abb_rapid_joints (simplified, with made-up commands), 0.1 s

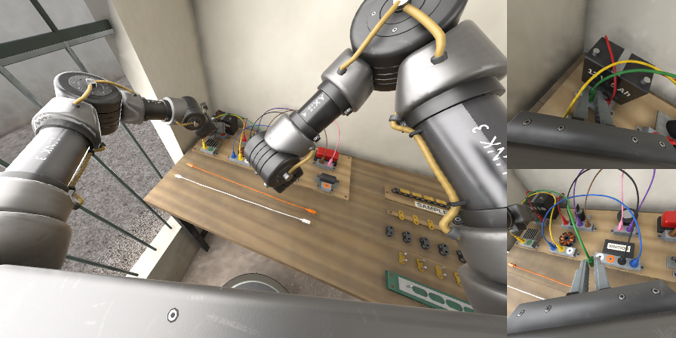R joints 116 -12 -125 123 -71 -38 40, 515 -17 137, 74 10 -67, 13 -99 0, 11. L joints 94 23 -125 76 -33 -31 -35, 770 241 61, 75 6 -66, 8 -100 -1, 11. Torso joints 737. Base. Camera 124 6 577, 63 5 -78, 8 -100 0
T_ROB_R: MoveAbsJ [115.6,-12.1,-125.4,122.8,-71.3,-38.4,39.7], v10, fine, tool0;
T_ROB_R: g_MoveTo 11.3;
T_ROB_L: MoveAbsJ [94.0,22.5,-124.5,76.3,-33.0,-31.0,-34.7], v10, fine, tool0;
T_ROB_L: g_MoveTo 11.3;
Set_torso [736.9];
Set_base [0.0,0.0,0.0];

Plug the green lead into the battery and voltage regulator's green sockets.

T_ROB_R: MoveAbsJ [115.5,-12.0,-125.4,122.7,-71.2,-38.3,39.4], v10, fine, tool0;
T_ROB_R: g_MoveTo 0.3;
T_ROB_L: MoveAbsJ [93.6,22.4,-124.7,75.8,-32.7,-30.6,-34.9], v30, fine, tool0;
T_ROB_L: g_MoveTo 0.2;
